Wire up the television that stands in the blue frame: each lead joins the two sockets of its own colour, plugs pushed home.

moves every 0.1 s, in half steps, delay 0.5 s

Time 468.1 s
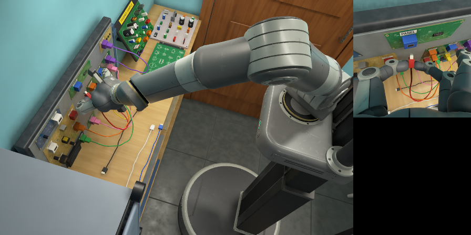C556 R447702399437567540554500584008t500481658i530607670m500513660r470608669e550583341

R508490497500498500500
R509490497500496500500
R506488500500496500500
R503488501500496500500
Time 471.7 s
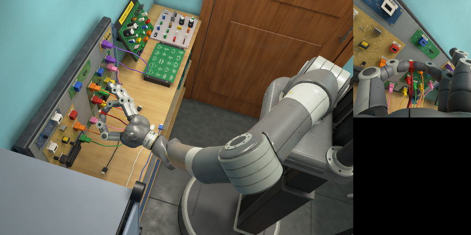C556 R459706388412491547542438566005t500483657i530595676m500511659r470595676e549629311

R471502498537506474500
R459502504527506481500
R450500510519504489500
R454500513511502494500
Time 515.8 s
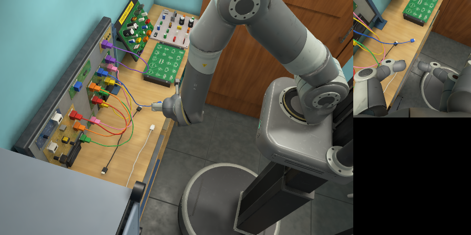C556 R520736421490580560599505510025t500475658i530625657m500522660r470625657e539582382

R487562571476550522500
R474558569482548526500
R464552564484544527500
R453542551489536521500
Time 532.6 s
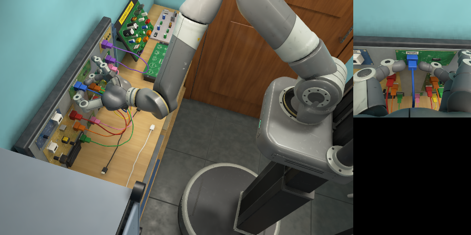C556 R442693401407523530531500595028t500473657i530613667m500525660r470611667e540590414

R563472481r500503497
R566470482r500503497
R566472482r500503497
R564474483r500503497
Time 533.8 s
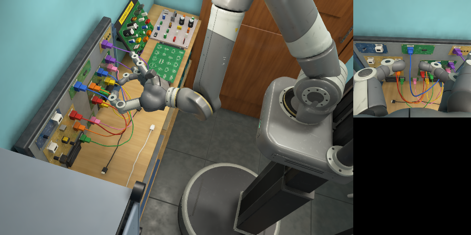C556 R472679393407523530531500595028t500473658i530625657m500525660r470618663e552573409

R502504495t500501499m500498499
R506514483502496495500t500504498i500498502m500493497r500496503
R513526465505494490500t500502499i500499500m500498499r500500501
R522542445508490482500t500505498i500497502m500493497r500496504
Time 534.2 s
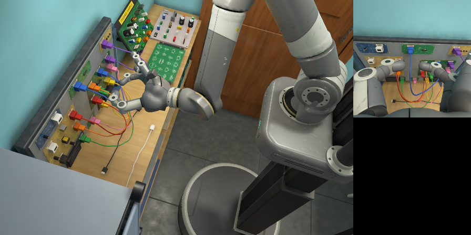C556 R472679393407523530531500595028t500473658i530625657m500525660r470623658e553573409

R528556430510486475500t500499501i500502498m500503502r500502498
R529570423512484470500t500499501m500503502e469522473
R531578423512482468500i500505496e465530474
R533586426511482466500i500505496r500505496e465532474
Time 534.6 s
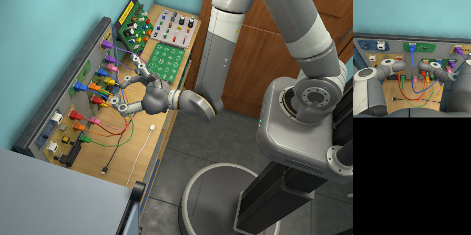C556 R473681391408525529529498596023t500475657i530624658m500521658r470623658e552574408

R531590433512480464500r500505496e466534478
R529594438510476464500i500502498
R528600447506472464500
R525606459505470462500i500502498
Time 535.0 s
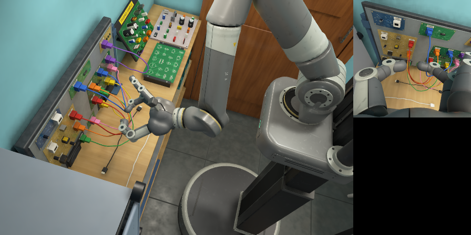C556 R479695375411540522517485597023t500476657i530621660m500522660r470620661e546577402

R522606468503468461500
R520606478501464461500e481546535
R515602488499460462500
R509594501500460464500
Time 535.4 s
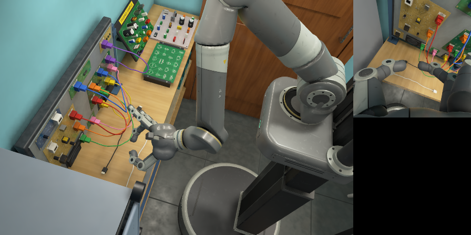C556 R486717360422561512495474597025t500475658i530623658m500523660r470624658e537586397

R505584509502460465500
R501576515505460466500
R498568518508462469500
R497558522513462472500
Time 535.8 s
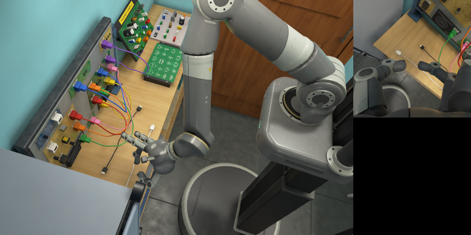C556 R491742352441581497464477590025t500475658i530623659m500523660r470625657e531597400

R497548520516462475500
R494538517520468478500
R491530516521472482500
R485524516524470485500e507530363
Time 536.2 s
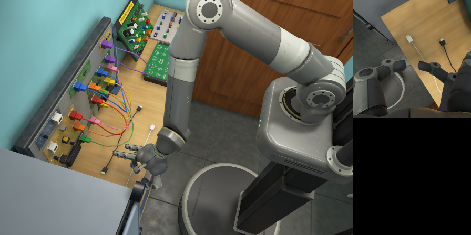C556 R493761354467593485434488574025t500475658i530623659m500523660r470625657e528604400

R475522520527470486500e513542367
R454516521524478489500e513546397
R434510522518486496500e505550438
R422508526512492498500e496548476
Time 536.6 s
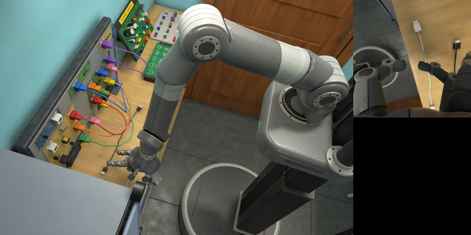C556 R492772359488599491415494552025t500475658i530623659m500523660r470625657e525607377

R420510525e486550503
R431510521e487542511
R448510515
R469506509
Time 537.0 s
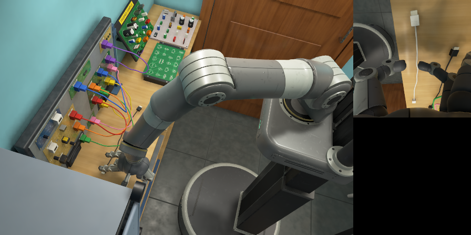C556 R484776363497600506406495533025t500475658i530623659m500523660r470625657e526615352

hold
hold
hold
R489506504
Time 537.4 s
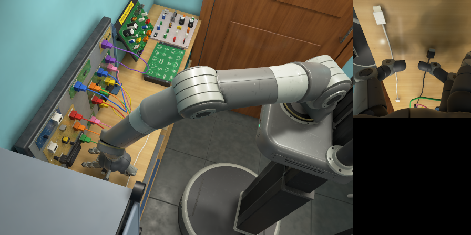C556 R468778368498599510405495531025t500475658i530623659m500523660r470625657e524626351

R477514508500502500500
R470520511500504500500
R468522512500504500500
R477522508
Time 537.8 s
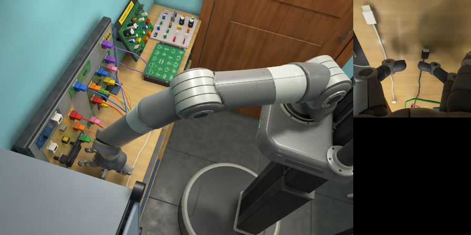C556 R465778369498599510405495531025t500475658i530623659m500523660r470625657e523629352

R485522505499502503500
R491520503
R496516501
R498508501
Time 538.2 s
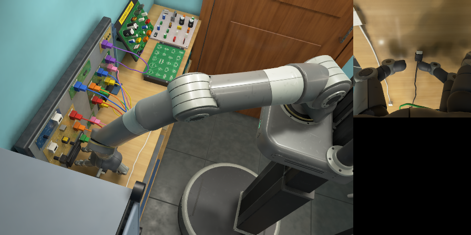C556 R460782371498599510406495533025t500475658i530623659m500523660r470625657e522634353

hold
hold
Rt500504501i500502498m500495500
hold
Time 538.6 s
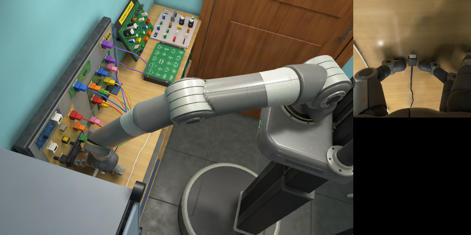C556 R457786372498600510406495534025t500475657i530623659m500523660r470625657e521641356

Rm500495500
Rt500503501m500495500
Rm500495500
Rt500498501m500499500
Rt500499500i500501499m500497498r500498501
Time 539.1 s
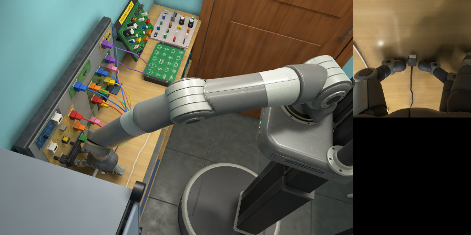C556 R457786372498600509406495534024t500475657i530623659m500522660r470625657e521642356

Rt500501499i500497502m500495497r500494505
R502504499t500503500i500493505m500494497r500493506
R502500499t500504500i500492506m500493497r500492506
R502494499i500494504r500492506
R508490499t500505499i500495503r500492506
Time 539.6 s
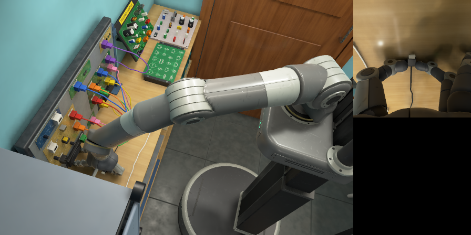C556 R457786372498600509406495534015t500479657i530622660m500517660r470625657e521642356

R516486496i500497502r500492505
R521482494r500492505
R523482494m500493497r500492505
R521482494501500497500r500492505
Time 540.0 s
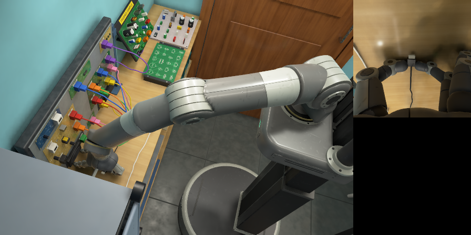C556 R456786372497599510406494534014t500479657i530613667m500516659r470616664e521641356

R514488497i500503498r500492505
hold
hold
hold
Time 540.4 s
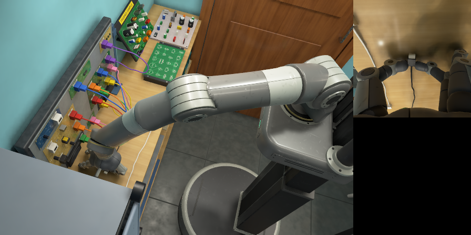C556 R460783371497599510406494534013t500479657i530605672m500516659r470608670e522636354

R502500499
Rr500501499
R509496488498502501500
R517492477498504501500
